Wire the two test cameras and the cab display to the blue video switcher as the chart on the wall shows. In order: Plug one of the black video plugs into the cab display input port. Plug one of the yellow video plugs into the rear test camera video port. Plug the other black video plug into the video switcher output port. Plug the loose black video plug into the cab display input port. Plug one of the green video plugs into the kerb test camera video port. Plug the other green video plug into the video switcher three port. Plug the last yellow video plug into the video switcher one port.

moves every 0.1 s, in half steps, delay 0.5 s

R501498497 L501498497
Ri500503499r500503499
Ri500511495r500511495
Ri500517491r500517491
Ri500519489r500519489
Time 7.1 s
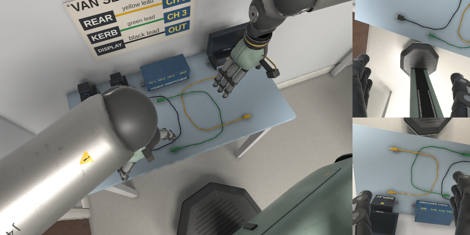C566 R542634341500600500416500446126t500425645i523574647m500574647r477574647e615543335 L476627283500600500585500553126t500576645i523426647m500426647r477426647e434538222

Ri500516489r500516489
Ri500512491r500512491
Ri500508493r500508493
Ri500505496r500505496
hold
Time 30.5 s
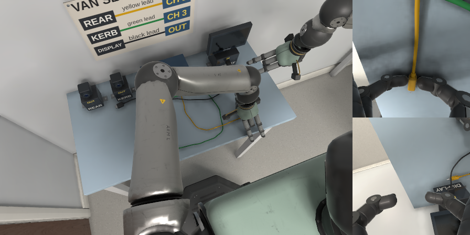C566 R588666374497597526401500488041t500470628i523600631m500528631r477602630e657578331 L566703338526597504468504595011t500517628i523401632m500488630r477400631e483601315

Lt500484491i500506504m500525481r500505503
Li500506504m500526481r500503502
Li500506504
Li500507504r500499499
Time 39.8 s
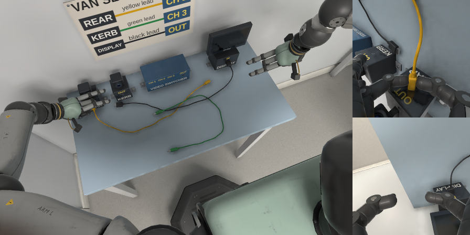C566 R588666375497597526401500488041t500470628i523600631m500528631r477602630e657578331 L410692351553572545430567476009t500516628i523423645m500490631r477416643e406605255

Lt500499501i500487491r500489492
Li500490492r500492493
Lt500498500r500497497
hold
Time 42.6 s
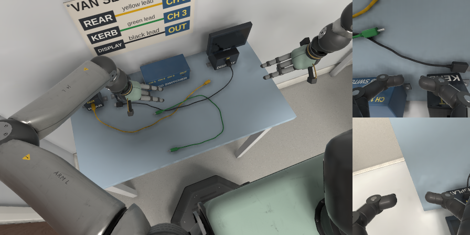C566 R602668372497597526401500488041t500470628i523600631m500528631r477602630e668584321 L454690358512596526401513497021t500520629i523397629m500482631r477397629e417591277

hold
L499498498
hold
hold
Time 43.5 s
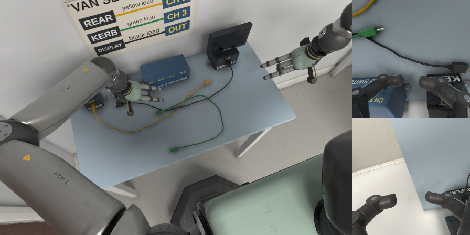C566 R602668372497597526401500488041t500470628i523600631m500528631r477602630e668584321 L454690358512596526401513497021t500520629i523397629m500482631r477397629e417591277

L501524502
L505514490
L514508478e497502499
Re497496503 L521506468t500501502e493498492
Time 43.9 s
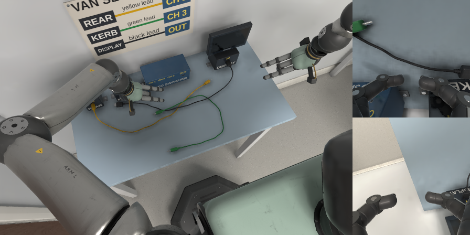C566 R602668372497597526401500488041t500470628i523600631m500528631r477602630e668584321 L454699363512596525401513497021t500520629i523397629m500482631r477397629e419595281

L525506462e492498488
L528506459t500501503
L530506458t500501503
L528506459t500502503
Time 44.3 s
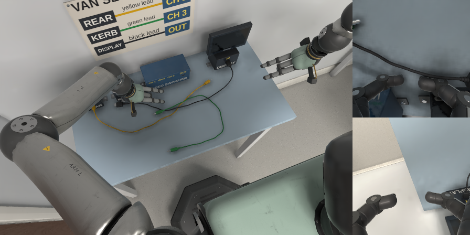C566 R602668372497597526401500488041t500470628i523600631m500528631r477602630e668584321 L455703363511596526401512497020t500519627i523397629m500482631r477397629e421599283

L524506464t500502504
L513506476
L506508487t500503504
Lt500503503
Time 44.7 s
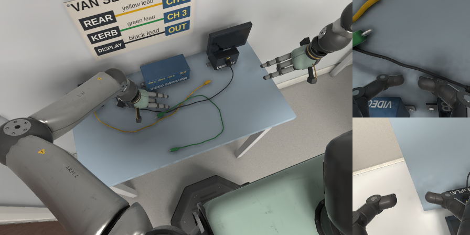C566 R602668372497597526401500488041t500470628i523600631m500528631r477602630e668584321 L460703356511596526401512498019t500519627i523397629m500482631r477397629e419597281

hold
hold
L500508481t500503503
L500508470
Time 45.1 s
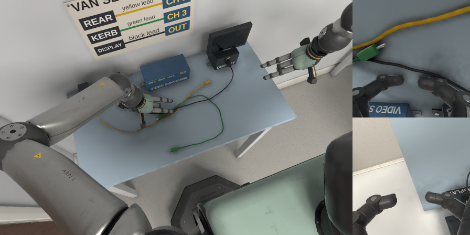C566 R602668372497597526401500488041t500470628i523600631m500528631r477602630e668584321 L464702351511596526401512497019t500519629i523397629m500482631r477397629e418598279

L500508462499500498500
L498508458
L498508456t500504503
L495504461
L492486477500494500500
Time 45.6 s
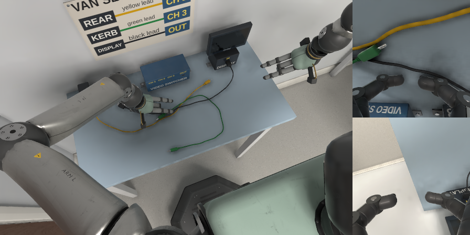C566 R602668372497597526401500488041t500470628i523600631m500528631r477602630e668584321 L464702350511596526401512498020t500519629i523397629m500482631r477397629e417598278

L483464500500486500500t500506503m500499500
L462450519501466502500t500506500m500495500e501470502
L441454526498448507500t500506499m500492500
L430468530498440507500t500504498
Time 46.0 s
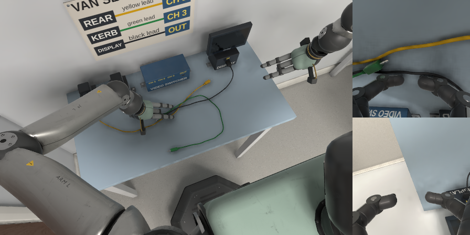C566 R602668372497597526401500488041t500470628i523600631m500528631r477602630e668584321 L464702344511596526401512498019t500519629i523397629m500482631r477397629e414598273

L424480532498438507500t500502498
L429488529498444507500
L445492523498456505500
L468494511497476503500
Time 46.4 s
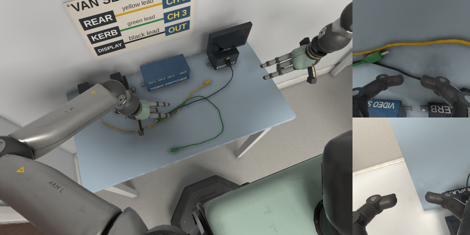C566 R602668372497597526401500488041t500470628i523600631m500528631r477602630e668584321 L459696343507596527402512485026t500524631i523397629m500481631r477397629e413594271

L490496501499492503500
hold
hold
R468508498501490502500t500502500i500502498m500498500 L508498493502492499500t500501500
